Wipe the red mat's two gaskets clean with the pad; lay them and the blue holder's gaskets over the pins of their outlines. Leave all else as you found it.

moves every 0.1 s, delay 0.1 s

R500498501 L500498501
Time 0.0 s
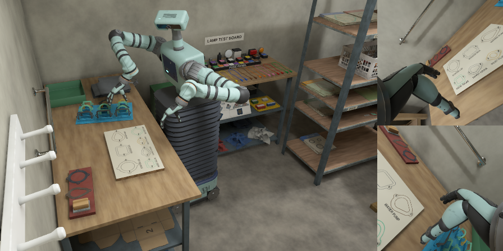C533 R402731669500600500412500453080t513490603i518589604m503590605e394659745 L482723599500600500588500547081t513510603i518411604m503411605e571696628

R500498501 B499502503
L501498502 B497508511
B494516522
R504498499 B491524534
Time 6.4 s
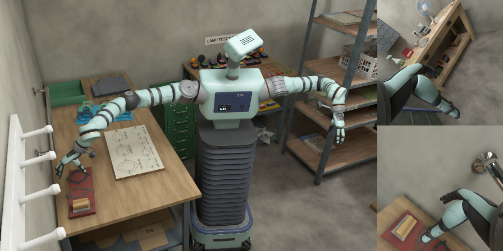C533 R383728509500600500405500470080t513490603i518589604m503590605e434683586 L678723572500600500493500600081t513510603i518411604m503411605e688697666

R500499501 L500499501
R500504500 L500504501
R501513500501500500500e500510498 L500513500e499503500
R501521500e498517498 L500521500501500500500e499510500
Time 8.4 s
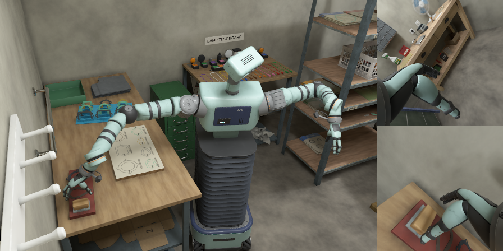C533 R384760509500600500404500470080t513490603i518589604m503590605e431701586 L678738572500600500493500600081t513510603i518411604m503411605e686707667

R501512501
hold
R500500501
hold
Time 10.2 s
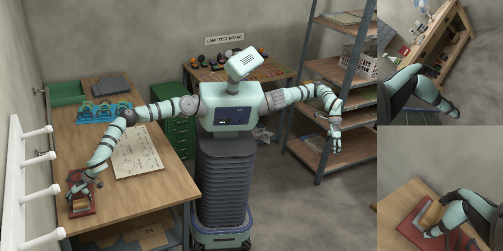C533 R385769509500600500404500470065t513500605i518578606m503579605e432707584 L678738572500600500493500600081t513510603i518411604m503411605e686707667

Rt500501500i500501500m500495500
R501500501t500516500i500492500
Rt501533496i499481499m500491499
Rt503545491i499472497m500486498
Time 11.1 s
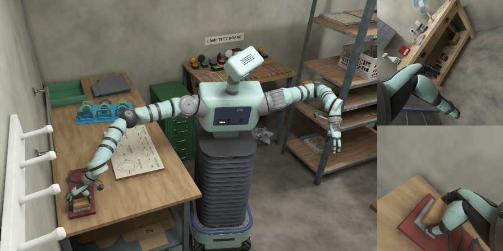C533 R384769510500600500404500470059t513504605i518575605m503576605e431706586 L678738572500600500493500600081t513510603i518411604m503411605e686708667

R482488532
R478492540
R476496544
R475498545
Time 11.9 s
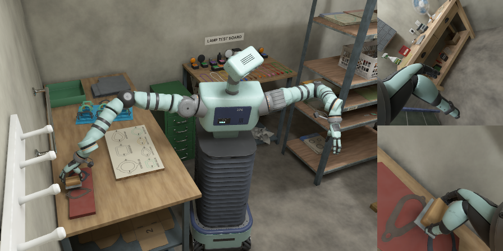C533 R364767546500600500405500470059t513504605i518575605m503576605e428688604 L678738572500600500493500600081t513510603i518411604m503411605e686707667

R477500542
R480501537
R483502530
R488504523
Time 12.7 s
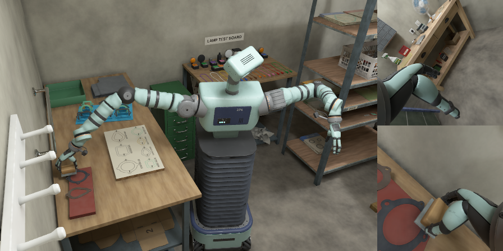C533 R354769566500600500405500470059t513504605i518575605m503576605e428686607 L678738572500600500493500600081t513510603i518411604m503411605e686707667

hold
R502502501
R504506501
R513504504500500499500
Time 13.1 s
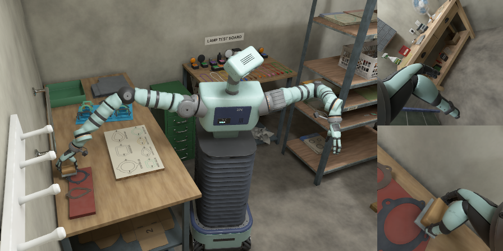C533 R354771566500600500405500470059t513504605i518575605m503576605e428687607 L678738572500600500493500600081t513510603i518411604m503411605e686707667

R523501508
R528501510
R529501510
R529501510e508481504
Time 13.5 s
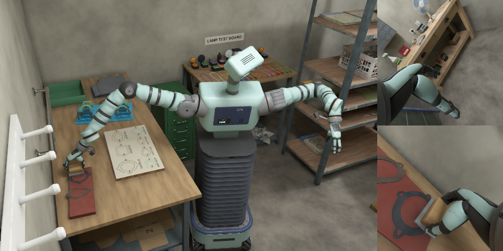C533 R364771569500600500405500470059t513504605i518575605m503576605e430680608 L678738572500600500493500600081t513510603i518411604m503411605e686707667

R527500510
R515497505500500500500
R500494499
R483494492
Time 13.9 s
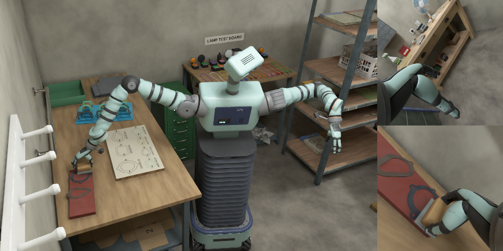C533 R371770571500600500404500470059t513504605i518575605m503576605e433673610 L678738572500600500493500600081t513510603i518411604m503411605e686707667

R470496487
R464498485
R466500484
R479503490
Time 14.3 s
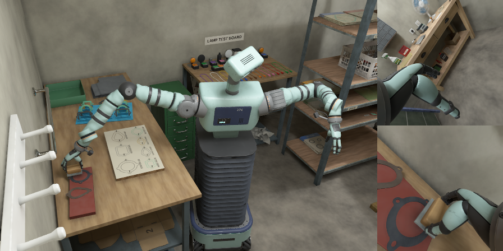C533 R357770564501600500405501470059t513504605i518575605m503576605e429685607 L678738572500600500493500600081t513510603i518411604m503411605e686707667

R494505498
R510502505500500500500
R523501509
R527501511
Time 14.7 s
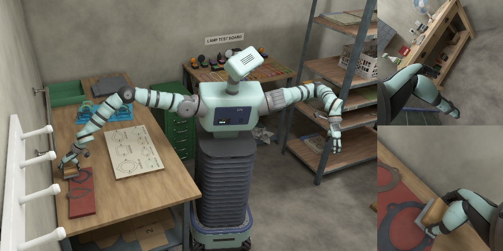C533 R360771565501600500405501470059t513504605i518575605m503576605e429683608 L678738572500600500493500600081t513510603i518411604m503411605e686707667

R528501511
R529501510
R528501510500500500500
R519501506
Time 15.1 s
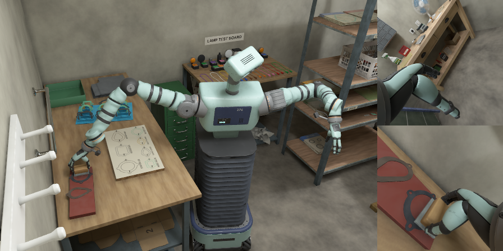C533 R371771569500600500404500470059t513503605i518575605m503576605e433674608 L678738572500600500493500600081t513510603i518411604m503411605e686707667

R508501503
hold
hold
R497497499
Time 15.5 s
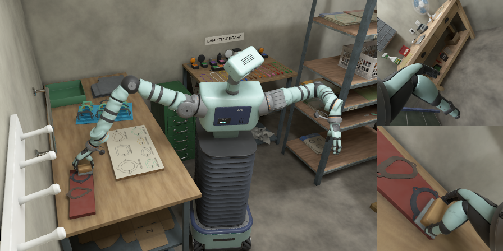C533 R373771569500600500404500470059t513503605i518575605m503576605e434673609 L678738572500600500493500600081t513510603i518411604m503411605e686707667

R493494496
R486494490
R480496486500501500500
R475497482500502501500
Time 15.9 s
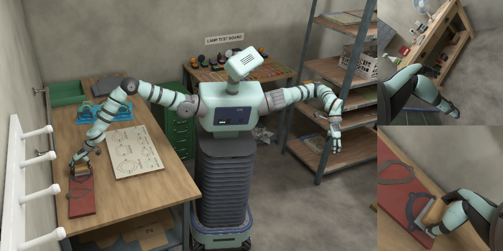C533 R369770566501600501404501471059t513503605i518575605m503576605e433675608 L678738572500600500493500600081t513510603i518411604m503411605e686707667

R474498481
R484503489499500500500
R496505498
R510502504500500500500
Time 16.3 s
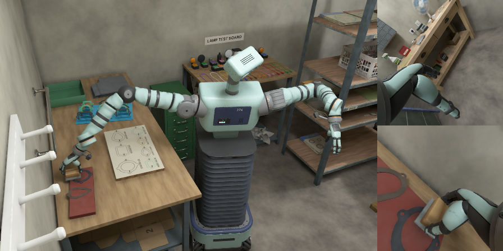C533 R360771560501600500404501472059t513503605i518575605m503576605e429685606 L678738572500600500493500600081t513510603i518411604m503411605e686707667

R521501508
R526501509
R527501509
R528501510
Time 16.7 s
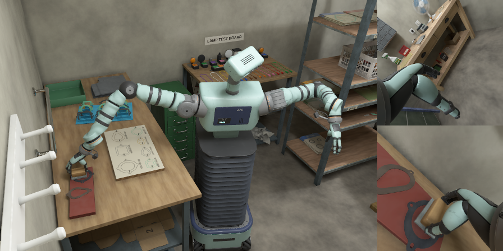C533 R370771562500600500404500472059t513503605i518575605m503576605e432678607 L678738572500600500493500600081t513510603i518411604m503411605e686707667

R526500509
R514497505500500500500
R500494500
R484494494
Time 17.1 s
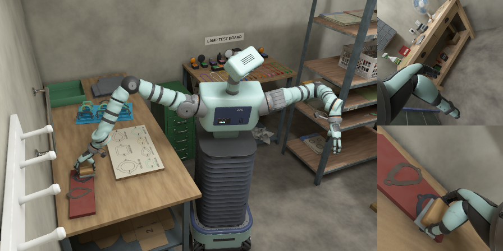C533 R376770564500600500404500472059t513503605i518575605m503576605e434673607 L678738572500600500493500600081t513510603i518411604m503411605e686707667

R471496489
R466498486
R468500486
R481503491t504544489i498470495m501484497
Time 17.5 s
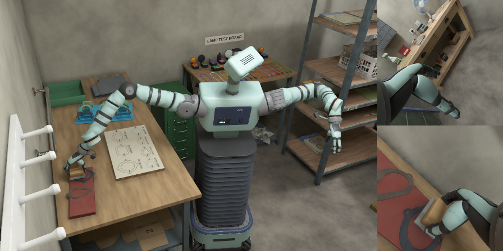C533 R362770558501600500404501472059t513503605i518575605m503576605e429684606 L678738572500600500493500600081t513510603i518411604m503411605e686708667

R496505498
R510502505
R521501508500500500500
R526501509
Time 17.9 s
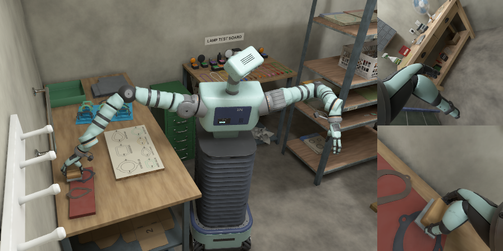C533 R365771559500600500404500472059t513503605i517575605m503576605e430683606 L678738572500600500493500600081t513510603i518411604m503411605e686707667

R527501510
R527501510
R526501509
R517501506
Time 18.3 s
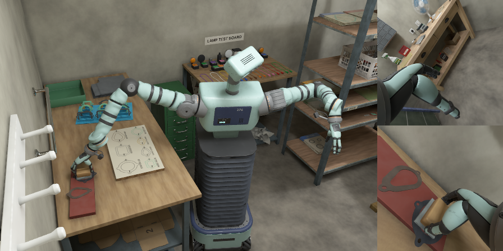C533 R376771562500600500404500472059t514503605i517575605m503576605e433674607 L678738572500600500493500600081t513510603i518411604m503411605e686707667

hold
hold
hold
hold
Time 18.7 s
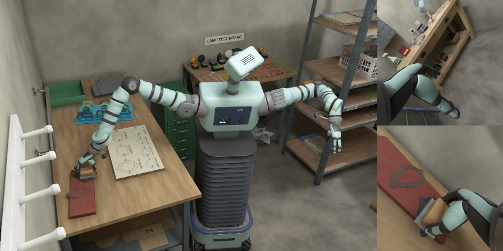C533 R378771562501600500404501472059t514503605i517575605m503576605e434674607 L678738572500600500493500600081t513510603i518411604m503411605e686707667

R503497500
R507493498
R514493493500501501500t502544489
R520497490
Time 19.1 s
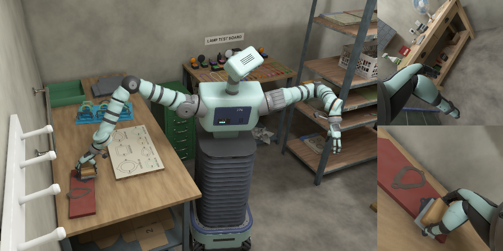C533 R381770561500600500404500473059t514503605i517575605m503575605e435672607 L678738572500600500493500600081t513510603i518411604m503411605e686707667

R515502493
R504505498
R490504498499500500500
R479501495
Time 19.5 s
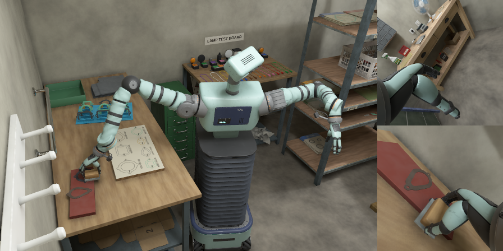C533 R384771558500600500404500473059t513503605i517575605m503575605e434673606 L678738572500600500493500600081t513510603i518411604m503411605e686707667

R474501494
R472501493
R472501492
R474501493
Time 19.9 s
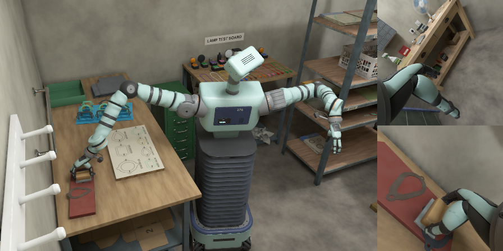C533 R373771555500600500404500473059t513503605i517575605m503575605e431679606 L678738572500600500493500600081t513510603i518411604m503411605e686707667

R485497497
R500494501500501500500
R518493504t501544489
R532494507
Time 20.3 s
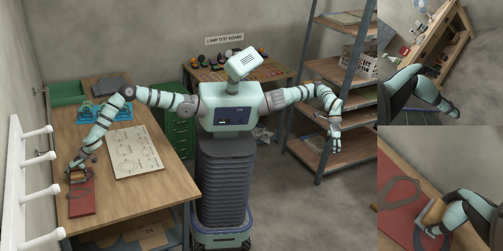C533 R371770554500600500403500474059t513503605i517575605m503575605e431680606 L677738572500600500493500600081t513510603i518411604m503411605e686707667

R538497508e509479504
R536500507
R522503504
R506506502500500500500
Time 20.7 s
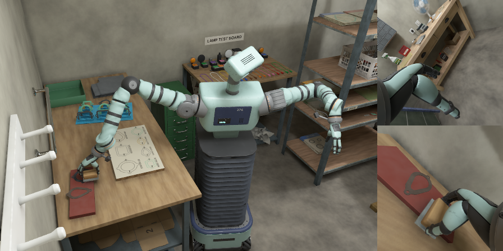C533 R385770556500600500403500474059t511503604i517575605m503576605e434673607 L678738572500600500493500600081t513510603i518411604m503411605e686707667

R490504498
R479501495500500500500
R474501493
R472501493
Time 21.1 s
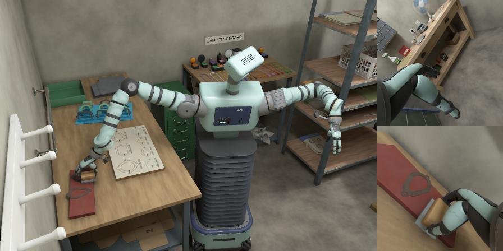C533 R378771554500600500403500474059t511503604i517575605m503576605e432678606 L678738572500600500493500600081t513510603i518411604m503411605e686707667

R472501492
R474501493t505544489i500471496
R483501496
R493501499
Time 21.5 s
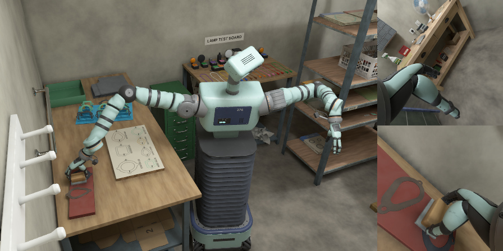C533 R368771552500600500403500474059t511503604i517575605m504576605e429685605 L678738572500600500493500600081t513510603i518411604m503411605e686707667

hold
R499501501
hold
R499497497
R498494492500499500500
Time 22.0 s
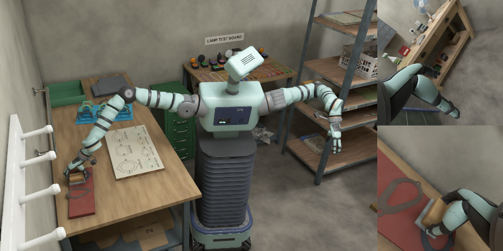C533 R368771552500600500403500474059t511503604i517575605m504576605e429685605 L678738572500600500493500600081t513510603i518411604m503411605e686707667

R496494481
R495496472500499500500
R495497465500498500500
R494498463
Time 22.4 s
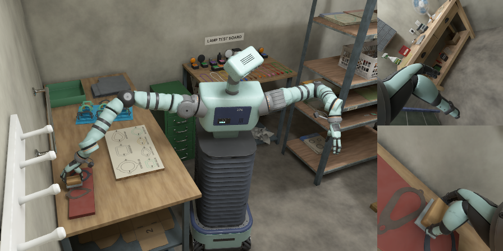C533 R366770541500600500404500472059t512503604i517575605m504576605e427696602 L678738572500600500493500600081t513510603i518411604m503411605e686707667

R496503477500498500500
R501506493t506544489
R512502504
R524501509
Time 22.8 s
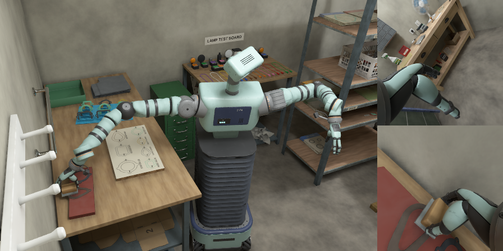C533 R365771533501600501405501470059t513503604i517575605m504576605e427701599 L678738572500600500493500600081t513510603i518411604m503411605e686708667

R529501511
R529501511
R529501511
R527501511
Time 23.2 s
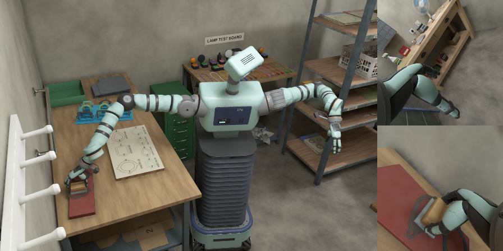C533 R377771537500600500405500470059t514504605i517575605m504576605e428690603 L678738572500600500493500600081t513510603i518411604m503411605e686707667

R515498506
R500494500500501500500
R481493492t502544489i500470495m500484498
R468495486
